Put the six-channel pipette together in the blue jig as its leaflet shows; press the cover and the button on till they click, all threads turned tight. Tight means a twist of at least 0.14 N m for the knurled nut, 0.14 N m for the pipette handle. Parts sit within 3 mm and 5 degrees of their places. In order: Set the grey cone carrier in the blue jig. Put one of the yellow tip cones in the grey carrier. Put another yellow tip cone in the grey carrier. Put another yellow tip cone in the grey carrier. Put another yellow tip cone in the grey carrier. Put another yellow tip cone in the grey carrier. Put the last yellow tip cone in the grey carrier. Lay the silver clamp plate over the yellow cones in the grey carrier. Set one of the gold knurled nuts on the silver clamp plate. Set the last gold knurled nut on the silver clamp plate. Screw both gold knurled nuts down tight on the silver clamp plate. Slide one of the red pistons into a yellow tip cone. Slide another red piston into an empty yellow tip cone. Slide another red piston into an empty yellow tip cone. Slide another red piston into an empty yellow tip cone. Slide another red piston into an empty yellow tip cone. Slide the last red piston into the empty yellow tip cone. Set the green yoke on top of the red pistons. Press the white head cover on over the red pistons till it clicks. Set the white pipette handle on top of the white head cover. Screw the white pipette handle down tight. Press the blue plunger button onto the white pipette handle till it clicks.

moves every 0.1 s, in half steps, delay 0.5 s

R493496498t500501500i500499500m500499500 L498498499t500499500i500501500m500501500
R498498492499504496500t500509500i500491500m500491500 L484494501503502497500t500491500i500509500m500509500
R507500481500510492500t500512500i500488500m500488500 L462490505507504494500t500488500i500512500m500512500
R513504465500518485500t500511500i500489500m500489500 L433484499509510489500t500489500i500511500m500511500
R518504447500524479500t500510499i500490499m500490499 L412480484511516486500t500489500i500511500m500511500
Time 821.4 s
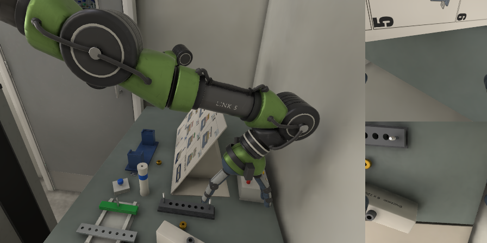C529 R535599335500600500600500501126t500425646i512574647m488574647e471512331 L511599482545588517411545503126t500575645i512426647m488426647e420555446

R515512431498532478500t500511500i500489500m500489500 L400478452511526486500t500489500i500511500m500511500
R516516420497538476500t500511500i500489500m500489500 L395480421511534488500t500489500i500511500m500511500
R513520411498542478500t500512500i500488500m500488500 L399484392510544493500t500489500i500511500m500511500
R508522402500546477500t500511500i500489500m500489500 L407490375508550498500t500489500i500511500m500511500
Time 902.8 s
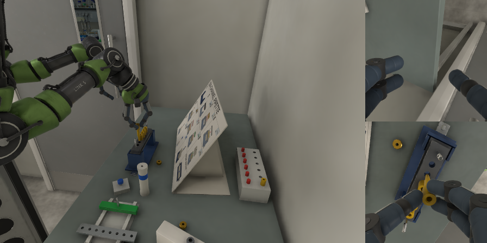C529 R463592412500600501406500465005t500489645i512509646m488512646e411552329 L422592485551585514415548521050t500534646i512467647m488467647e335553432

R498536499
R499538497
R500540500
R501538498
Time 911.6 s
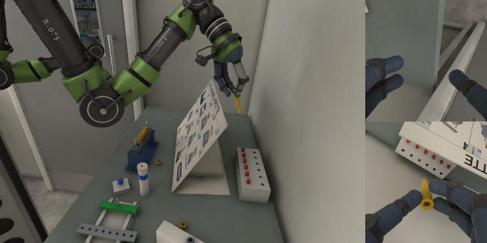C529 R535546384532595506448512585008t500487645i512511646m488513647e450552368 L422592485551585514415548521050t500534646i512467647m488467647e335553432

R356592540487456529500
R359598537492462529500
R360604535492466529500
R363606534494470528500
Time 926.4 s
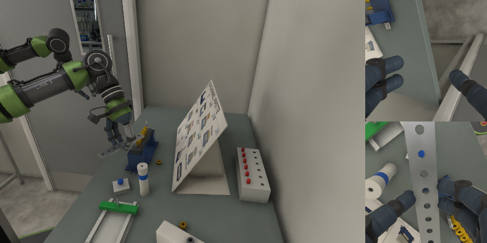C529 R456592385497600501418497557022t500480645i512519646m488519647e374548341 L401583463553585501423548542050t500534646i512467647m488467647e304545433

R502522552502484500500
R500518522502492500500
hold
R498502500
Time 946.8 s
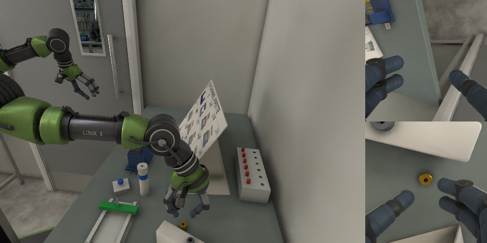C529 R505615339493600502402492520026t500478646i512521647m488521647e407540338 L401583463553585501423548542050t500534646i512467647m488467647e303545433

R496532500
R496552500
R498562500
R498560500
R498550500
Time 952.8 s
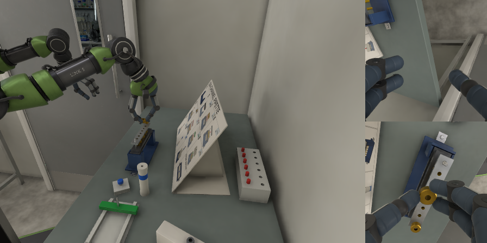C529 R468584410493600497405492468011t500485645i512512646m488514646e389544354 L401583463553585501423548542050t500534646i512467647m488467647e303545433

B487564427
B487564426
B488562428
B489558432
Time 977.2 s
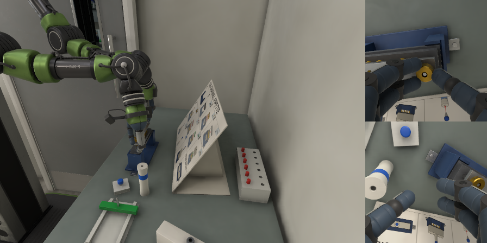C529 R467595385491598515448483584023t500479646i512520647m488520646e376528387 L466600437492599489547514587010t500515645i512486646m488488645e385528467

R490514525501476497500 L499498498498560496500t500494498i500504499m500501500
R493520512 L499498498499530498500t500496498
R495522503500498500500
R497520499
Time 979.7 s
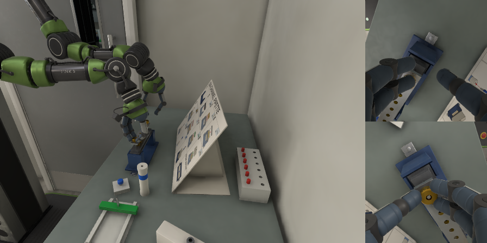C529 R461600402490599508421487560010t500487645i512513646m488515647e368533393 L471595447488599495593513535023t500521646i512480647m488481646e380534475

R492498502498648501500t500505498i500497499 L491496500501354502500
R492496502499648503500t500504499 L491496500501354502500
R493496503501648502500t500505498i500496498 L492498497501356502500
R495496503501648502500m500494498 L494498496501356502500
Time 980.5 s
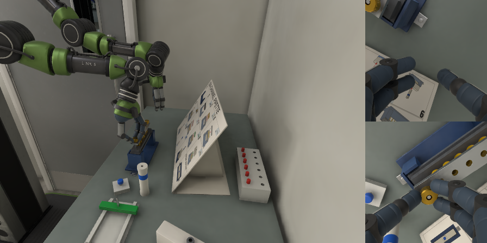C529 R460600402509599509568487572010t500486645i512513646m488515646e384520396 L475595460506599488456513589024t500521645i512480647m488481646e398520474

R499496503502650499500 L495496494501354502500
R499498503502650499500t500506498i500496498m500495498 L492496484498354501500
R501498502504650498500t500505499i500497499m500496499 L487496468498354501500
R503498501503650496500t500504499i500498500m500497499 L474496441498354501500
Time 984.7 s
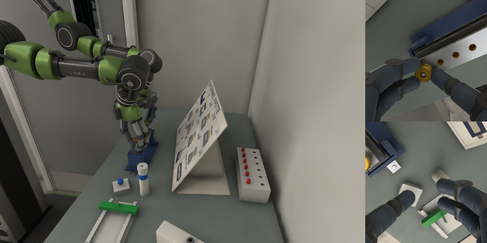C529 R466595385518598489582479447023t500479646i512520646m488520647e385520383 L465600436510599508424513436010t500514644i512486647m488487646e392525472

R498496496498356501500 L498496505502650499500
R500498496496354502500 L500496504502652499500
R502498495495354503500 L502498504502652499500
R503498496494354501500 L504498503503652496500
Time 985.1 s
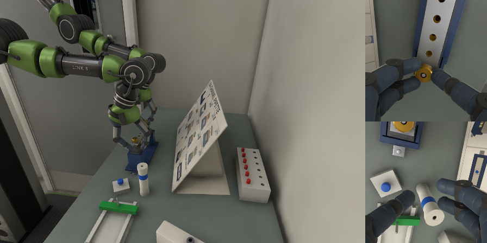C529 R466595384521598506594479525023t500479646i512520646m488520647e386519384 L465600436512599498402512515010t500514645i512486646m488487646e398518467

R503498501494354501500 L503498501503652496500
R499498507495356498500 L504498500503652496500
R497496517495356498500 L504498498501652497500
R489498534494356496500 L505498497500650496500
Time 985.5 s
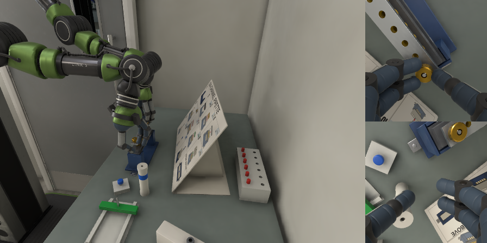C529 R466595384510598518546479587023t500479646i512520646m488520647e384521386 L465600437506599488446513583010t500514645i512487646m488487645e396518464

R482498555495356494500 L505498497500650496500
R475498574497366493500 L505498496500650496500
R471498583497384493500 L503498496498652496500
R473500575497410495500 L500498496498638496500
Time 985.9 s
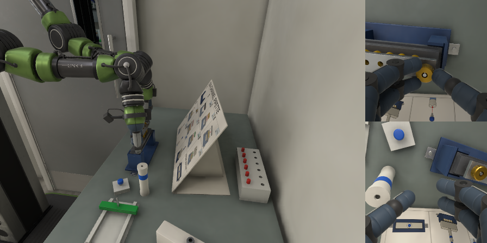C529 R467595384494598517467482593023t500479646i512520646m488520647e379525387 L466600437495599488528513595010t500515645i512487646m488488645e388526465

R478506557500438496500 L498498496497614495500
R486510535501464497500 L498498496497580495500
R491518518 L499498498498544496500t500495499i500504499m500501500
R494520505
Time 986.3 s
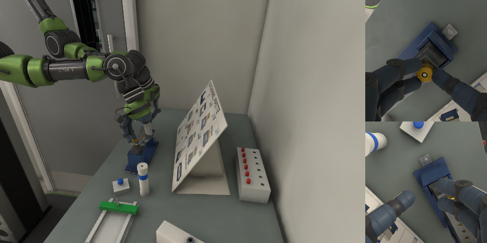C529 R464595393487599506410486541023t500479646i512520646m488520647e370532389 L466600436487599495590514541010t500515645i512487646m488488645e381532470

R496522500
R497516499 Lt500496498
hold
hold
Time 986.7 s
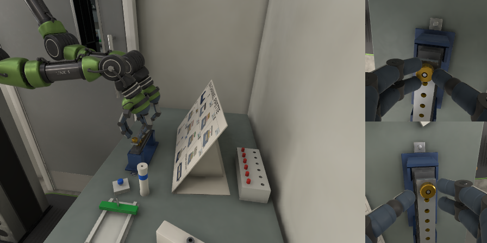C529 R461596402488599501401488507023t500479646i512520646m488520647e365535391 L466600436488599502597513481010t500515645i512487646m488488645e377535473

hold
R497500499t500505499i500497500m500496500 L497500499t500497499i500504498
R497500499500502500500t500506499i500496500m500495500 Lt500499500i500501500m500501500
R497500499500504500500t500505500 Lt500501500i500499500m500499500
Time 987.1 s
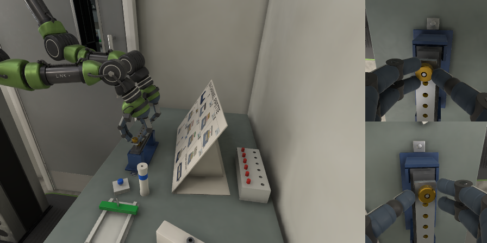C529 R461600403488599501401488506023t500479646i512520646m488520647e364535391 L466600436488599503596512477011t500515645i512486647m488487646e377535474

Rt500503500i500496500m500496500 L496496502t500502500i500498500m500498500
R497500499500508500500t500501500i500499500m500499500 L496488502t500504500i500497500m500496500
R497498499500514500500t500504498i500498499m500497499 L499478503500496500500t500504500i500496500m500496500
R497498499500530500500t500507497i500496499m500495498 L503470512500478500500i500496500m500496500
R499498498500550500500t500504498i500498499m500497498 L511470528500452500500m500497500
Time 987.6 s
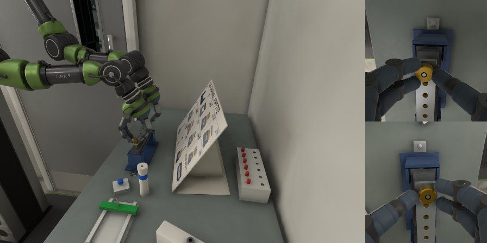C529 R461600402488599501401488507016t500483645i512517646m488517647e364535391 L466600436488599503597512477012t500515645i512486647m488487646e377535474

R498498496500578500500t500504498i500497499m500495498 L522476556500414500500
R498498496500602500500t500504499 L531486583500384500500t500501501m500498501
R496496497500622500500 L537494602500364500500
R496496495498636501500i500499500 L539498605502356499500
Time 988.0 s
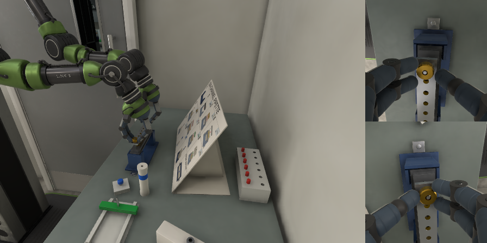C529 R461600402488599502401488512013t500485645i512515646m488515647e365535391 L466599436488599502597512478019t500519645i512482647m488484646e377536474

R494496496498646501500 L533498588503354501500
R494498496498650501500t500505498i500498499 L521498563503354501500
R493498499497650499500t500505498i500496499m500494498 L507498534502354499500
R493498499500650500500t500506498m500493498 L497496517502354499500
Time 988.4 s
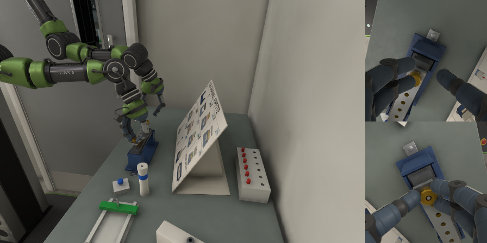C529 R461600402489599507416487553011t500486644i512513645m488515646e366534392 L470595445488599496596513525023t500520645i512480647m488481646e379535475

R491496500500650500500 L494496505502354499500
R492496502500650500500 L491496500501354502500
R493498503499650503500i500496498 L493498499501354502500
R493498503501650502500 L492498497501354502500
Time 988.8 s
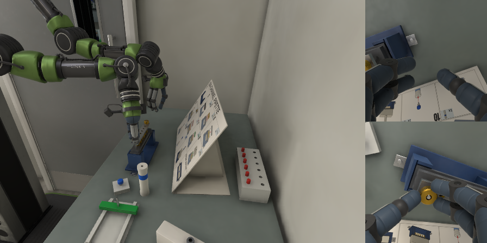C529 R461600402497599513482487597011t500486644i512514646m488515646e373529395 L476595459494599488546513588024t500521646i512480647m488480647e387530476

R493498503501650502500 L494496496501354502500
R493498503502650499500 L494496496501354502500
R495496504502650499500 L494496496501354502500
R495498504502650499500 L494496496501354502500
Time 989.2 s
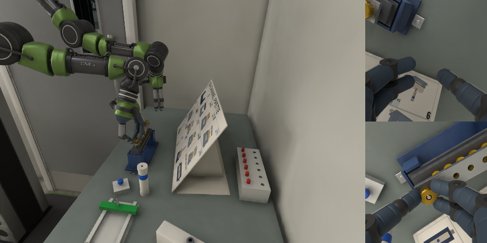C529 R460600402508599510561487578010t500486645i512513646m488515646e382521396 L475595460505599488466513593024t500521646i512480647m488480647e396523475

R497496504503650501500 L494496496500354500500
R500498504504652500500 L494496492500354500500
R500498504504652498500 L490498485500354500500
R501498502503652496500 L487496468498354501500
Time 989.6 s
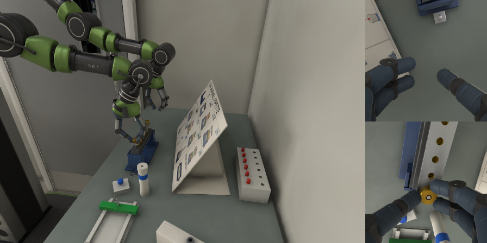C529 R460600403513599500599487506010t500486645i512513645m488514646e388516394 L475595459512599495408513537024t500521646i512480647m488480647e402516475

R503498501503652496500 L474496441498354501500
R503498501503652496500 L465496417498354501500
R504498500503652496500 L459498400500354500500
R504498498503652496500 L459498400499354498500
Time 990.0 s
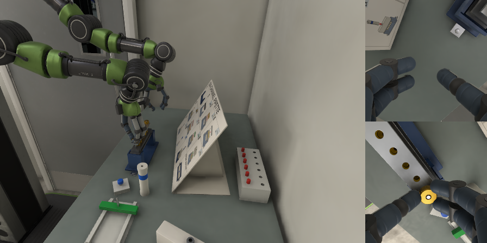C529 R460600403508599490570487429010t500486645i512513645m488514646e384520390 L475595459511599506411513457024t500521646i512480647m488480647e402518479

R505498496501650497500 L467502416499354498500
R505498496500646496500 L477508442496358497500
R503498496500626496500 L487514468496374497500
R501500497500600496500 L492520488497396499500
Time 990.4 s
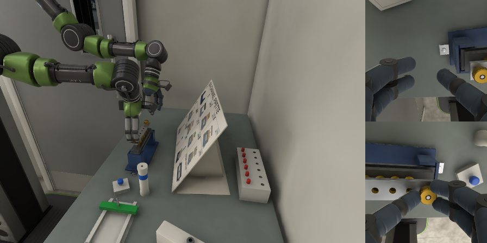C529 R460600403498599486492486401010t500486645i512513645m488514646e375528388 L472595449503599513472513405024t500521646i512480647m488480647e392526480

R499500498500562496500 L496520497499426498500
Rt500506498i500498500m500495498 L496520502499452498500
Rt500504499i500499500m500496499 L498512501499474498500
hold
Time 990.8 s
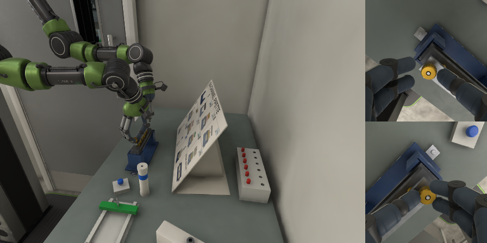C529 R461600403488599492421486440010t500485645i512512645m488514646e368533389 L467596437493599511550513415024t500521646i512480647m488480647e381533476

hold
hold
hold
Rt500502499i500499500m500498499 L496500500500502500500t500494500i500505500m500506500
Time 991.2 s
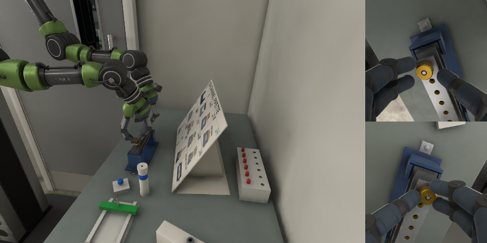C529 R461600403488599497405487471010t500486645i512513645m488514646e365535390 L466599436490599507581512443024t500521646i512480647m488480647e378535475

R497500499t500500499i500499500m500500501
Rt500498500i500502500m500502500 L496500502500504500500i500505500m500506500
R498496501500496500500t500497500i500503500m500503500 L498500501500504500500t500497499i500502499m500502499
R499488503500476500500t500496500i500505500m500504499 L498500501500508500500t500495498i500503499m500503499
R501478502499450503500 L497500499500514500500t500492497i500505498m500505498
R503470496497414504500m500503500 L497498499500530500500t500492497i500506498m500505498
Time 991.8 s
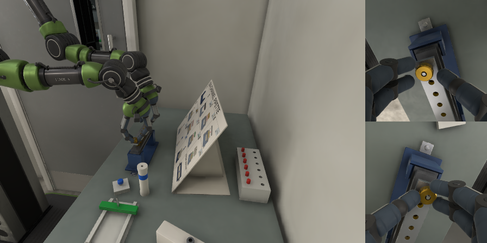C529 R461600403488599496405488472011t500485645i512513645m488514646e365535390 L466600436490599506583512445022t500520646i512481647m488481647e377536475

R504468485497384504500t500498501i500502501 L497498499500550500500
R508476465497366504500i500502501 L496496497500578500500t500493497i500507498m500505498
R515486444497356504500i500502501 L496496497500602500500
R519494429496354502500m500501500 L495496498500624500500t500495498i500505498m500503499
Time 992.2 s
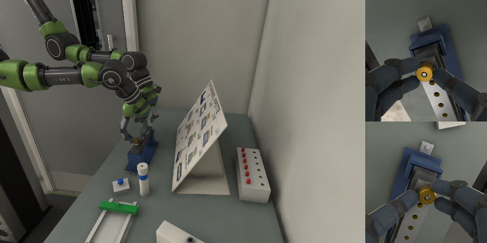C529 R461600403488599496406487469017t500482645i512515645m488516646e365535390 L466600436490599506581512443013t500515646i512485646m488486646e377536475

R519498424496354500500 L495496498500638500500
R512498437496354500500i500501500 L493496499500646500500
R506498453496354500500 L491496500498648501500t500494498i500506498m500504499
R499496474497354499500 L492496502498648501500t500493498i500507498
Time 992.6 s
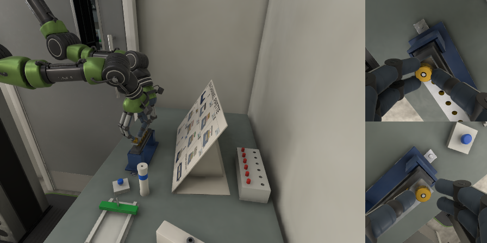C529 R462596400490599488438484423022t500479645i512518646m488519646e370532388 L466600436492599509565512425010t500514645i512485646m488488646e379535475

R494496487497354499500 L492496502498650501500m500505498
R493496494499354498500 L493496503498650501500
R493498494500354500500 L493498503498650501500
R495498494500354500500 L495498504500650500500t500495498
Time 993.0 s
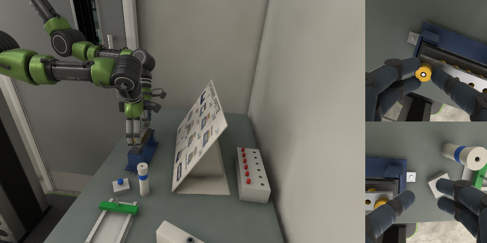C529 R465596388503598481514481403024t500479646i512519647m488520646e380524383 L466600435500599513498513401011t500514645i512485646m488487646e385531475

R495498494498354501500 L495498504500650500500
R497498495498354501500 L497496504502650499500i500506498m500504499
R497498495498354501500 L497496504503650501500t500495498i500505498
R500496496499354503500 L497496504502650499500
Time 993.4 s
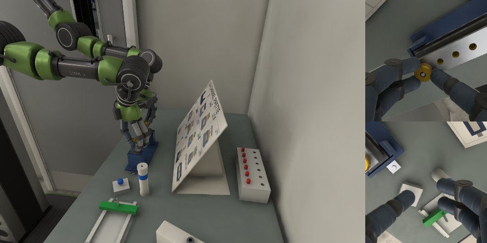C529 R466595385518598488581479446024t500479646i512520647m488520646e385520383 L465600436510599508424513436010t500513645i512485646m488487646e393524472

R500496496497354504500 L500496504502650499500
R500496496496354502500 L502498504502652499500
R501498497496354500500 L501498502504652498500
R502498499496354500500 L503498501503652496500
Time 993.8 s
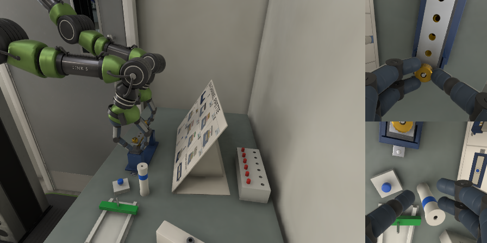C529 R466596384521598505595479524024t500479646i512520647m488520646e386519385 L465600437513599497402513515010t500514645i512486646m488487646e398517467

R504498503493354499500 L502498499501652497500
R499498512493354499500 L504498498501652497500
R493498523494354496500 L504498498501652497500
R486498544496354495500 L505498497500652496500
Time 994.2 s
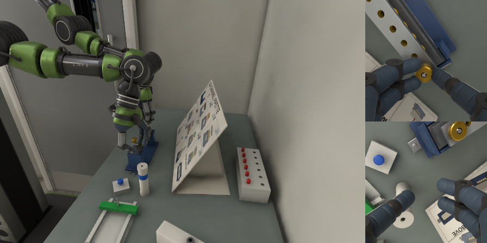C529 R467595384509598518547480586024t500479646i512520647m488520646e384521386 L465600437506599488446513583010t500514645i512486646m488488646e395519464

R477498564495358494500 L505498496498650496500
R472498580497374493500 L503498496498650496500
R471498583497396495500 L502498495497646495500t500492497
R476502567500426496500 L500498496497626495500i500505498m500504498
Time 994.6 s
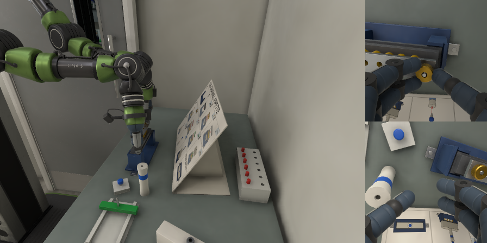C529 R467595384494598517467482593024t500479646i512520647m488520646e378526387 L466600437495599488528513595011t500515645i512486646m488488646e387526466

R482508546501452497500 L500500496497600495500
R490514525501476497500 L499500498498562496500i500506498
R493520512500490500500 Lt500494498i500505498
R495522504 Lt500496499i500504499m500502499
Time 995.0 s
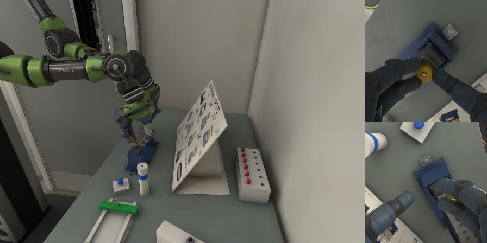C529 R464595393487599506410486541024t500479646i512520647m488520646e369533389 L466600436487599495590514542011t500515645i512486646m488488646e380533470

R496518502
R497512499
hold
hold
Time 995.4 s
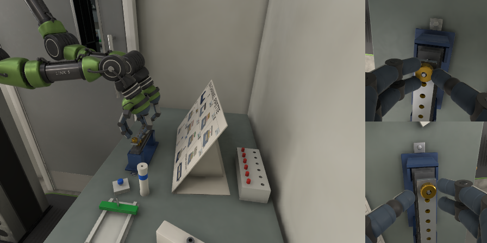C529 R461596402488599501401488507024t500479646i512520647m488520646e365535391 L466601436488599503597513481010t500514645i512486646m488488646e377535473

hold
Rt500505500i500496500m500496500 Lt500496499i500503499
R498498501500502500500t500506500i500495500 Lt500499500i500501500m500501500
Rt500506500m500496500 Lt500501500i500499500m500499500
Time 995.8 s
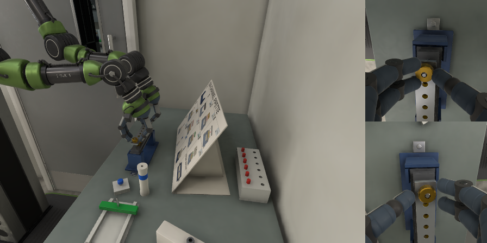C529 R461600403487599501401487506024t500479646i512520647m488520646e365535391 L466601436488599503596512477011t500515645i512486646m488488646e377535474

R498498501500504500500t500501500i500499500m500499500 L498496501t500502500i500498500m500497500
R498498501500508500500t500504498i500498499m500498499 L498488501t500503500i500496500m500496500
R497498499500514500500t500507497i500496498m500495498 L499478503500496500500t500504500i500495500m500495500
R499498498500530500500t500509496i500494498m500494498 L503470512500478500500i500497500
R499498498500550500500 L509470529500452500500i500498500m500497500
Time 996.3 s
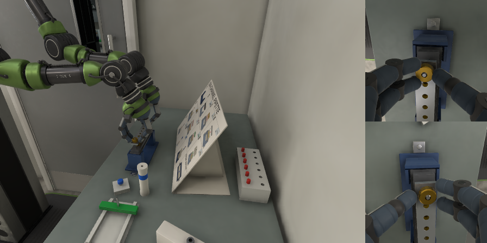C529 R461600402488599501401488506018t500482646i512518647m488518646e365535391 L466601436488599503597512477011t500515645i512486646m488488646e377535474

R498498496500578500500 L522476556500414500500m500498501
R496498497500600500500t500506498m500494498 L532486582500384500500t500501500m500498501
R496498497499614498500 L539494601500366500500
R496498497497620499500 L539498605502358499500
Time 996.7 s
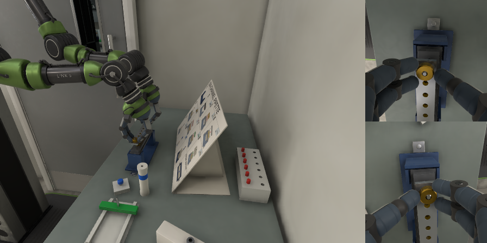C529 R461600402487599501401487510012t500485645i512515646m488516646e365535391 L466599436488599503597512477018t500518646i512482646m488484646e377535474

R495498498497620499500 L530498587502356499500
R495496498497622499500 L519498564502356499500
R493498499500620500500 L507498534502356499500
R493498499500622500500 L499496516502356499500
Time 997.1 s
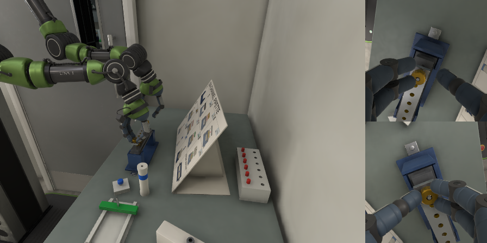C529 R461600402488599506412487546010t500487644i512513645m488515646e367534393 L469595443487599498598513516022t500520646i512481646m488481647e379535475

R493498499500620500500 L494496505503356501500
R493498499500622500500 L494496501503356501500
R494498501500620500500 L493498499501356502500
R495498503501618502500 L492498497501356502500
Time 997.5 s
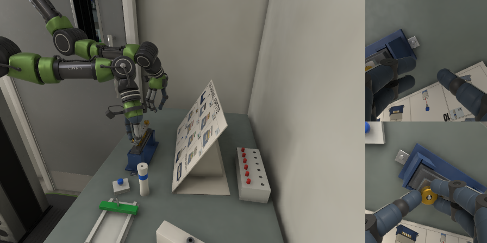C529 R461600402495599511460488591010t500487644i512513645m488515646e372530395 L475596458493599489556513582023t500521646i512480646m488481647e387530476

R496498502501606502500 L492498497501356502500
R496498502501588502500 L494496496501356502500
R496498502500558500500 L494496496500356500500
R496498500 L494496496500356500500
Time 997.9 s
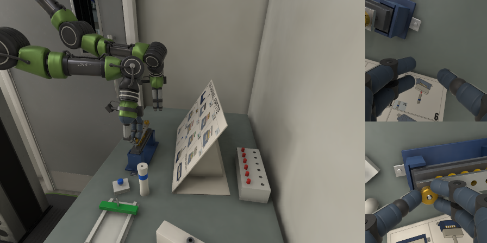C529 R460600402504599512527487595010t500487644i512513646m488515646e379524396 L475595460503599488478513597023t500521646i512480646m488481647e395523475

L494496496500356500500
L495496494498356501500
L492498484498356501500
L488498470498354501500
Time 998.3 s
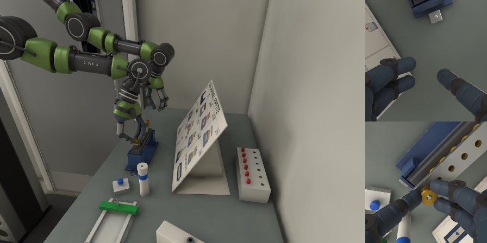C529 R460600402510599507578488562010t500487644i512513646m488515646e386517396 L475596459511599494414513549023t500521646i512480646m488481647e403516475

L477498442498356501500
L466496419496356502500
L459496400492356502500
L459498400490356502500
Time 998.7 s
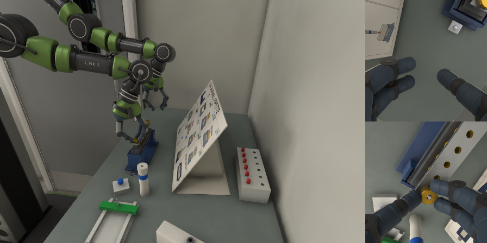C529 R460600402511599506585488551010t500487644i512513646m488515646e387516395 L475595459512599504405513471023t500521646i512480646m488481647e402518479

L465502417488356499500
L475508443490358498500
L485514469491374495500
L492520488493396494500
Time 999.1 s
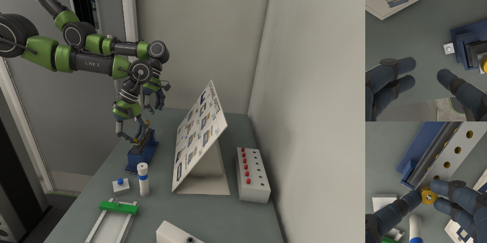C529 R460600402511599506585488551010t500487644i512513645m488515646e387516395 L473595451506599511457513411023t500521646i512480646m488481647e393526480

L496522497496426495500
L497520499498452496500
L498512501499474498500
hold
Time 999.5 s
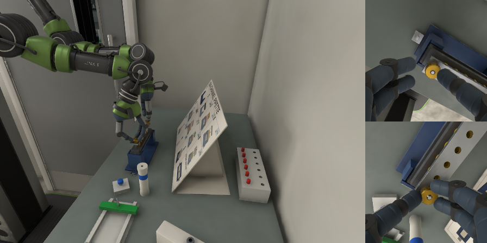C529 R460600402511599506585488551010t500487644i512513646m488515646e387516395 L467596437497600508536508407023t500521646i512480646m488481647e380535477

hold
hold
hold
R497500499t500503499i500498499m500496499
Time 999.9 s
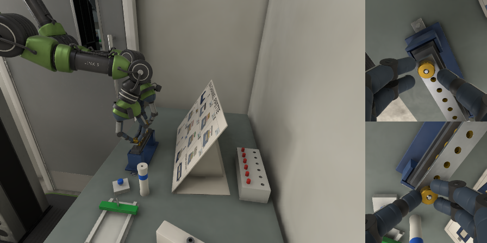C529 R460600402511599506585488551010t500487644i512513646m488515646e387516395 L466599436496600503577504436023t500521646i512480646m488481647e374538477

Rt500501500i500499500m500499500
Rt500498500i500502500m500502500
R497496499t500497500i500503500m500503500
R497488499t500496500i500504500m500504500
R497480499m500502500
